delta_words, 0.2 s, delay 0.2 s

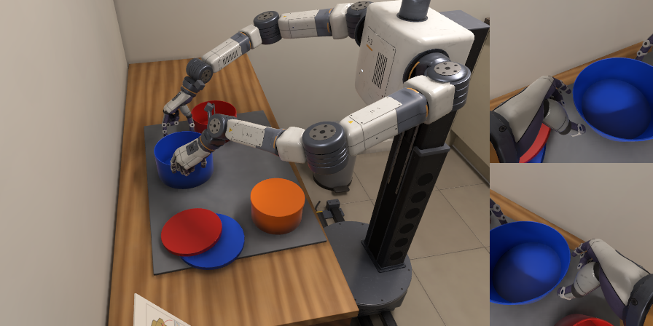R -242 824 1156, 8 96 -28, -96 0 -27, 53, tips 15 1 124, 15 94 125, 6 43 73, -10 41 62, -21 39 57. L -186 825 962, -9 95 29, 96 0 28, 53, tips 15 0 125, 15 -93 125, 6 -44 73, -10 -41 63, -22 -40 57. Base. Camera 935, -1 64 77, 100 1 0

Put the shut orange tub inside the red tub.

R left 1 up 1 away 3 open 2t500498500i500501500m500500500r500500503l500500502 L right 1 up 1 near 3 tipaway 0 open 1t500501500i500500500m500500500r500501503l500500502 B500500500
